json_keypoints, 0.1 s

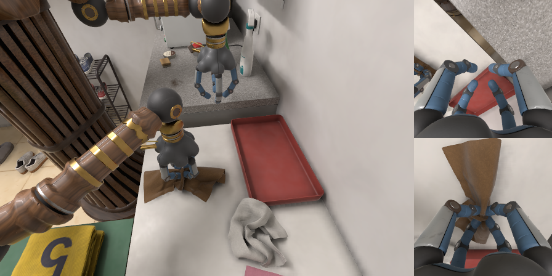R 609 -144 864, 0 0 -100, 34 94 0, 15, tips 0 -19 175, 16 0 173, 0 16 173, -16 -1 173. L 643 136 999, 0 0 -100, -42 91 0, 43, tips 0 32 179, 31 0 178, 0 -31 179, -32 0 179. Base. Camera 834 -444 1419, -26 62 -74, 94 33 -5
{"right": {"points": [608.7, -143.8, 984.5, 602.7, -160.3, 864.4, 614.9, -127.0, 864.5], "thumb": [0.0, -19.2, 174.6], "index": [16.3, 0.0, 172.8], "middle": [0.2, 15.8, 173.1], "ring": [-15.6, -0.5, 172.8]}, "left": {"points": [643.3, 135.4, 1118.8, 629.9, 164.8, 999.0, 656.5, 107.2, 998.7], "thumb": [0.0, 31.6, 178.9], "index": [31.4, 0.2, 178.5], "middle": [0.1, -31.4, 178.6], "ring": [-31.6, 0.0, 178.6]}, "base": [0.0, 0.0, 0.000]}

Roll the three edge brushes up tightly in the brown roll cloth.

{"right": {"points": [608.7, -143.7, 984.3, 603.4, -158.1, 864.3, 614.1, -129.1, 864.3], "thumb": [0.0, -17.4, 174.1], "index": [14.2, 0.0, 172.1], "middle": [0.2, 12.4, 172.1], "ring": [-13.8, -0.3, 171.8]}, "left": {"points": [643.3, 135.4, 1118.6, 629.9, 164.8, 998.7, 656.5, 107.2, 998.4], "thumb": [0.0, 31.7, 178.9], "index": [31.5, 0.2, 178.4], "middle": [0.1, -31.5, 178.6], "ring": [-31.3, 0.0, 178.5]}}
